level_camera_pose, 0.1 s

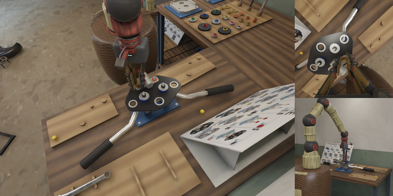R -64 429 369, 0 100 0, -98 0 21, 18. Camera 1422, -6 82 57, 100 7 0
R484607342500600500402500521018

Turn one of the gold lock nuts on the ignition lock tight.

R484607342500600500402500521008
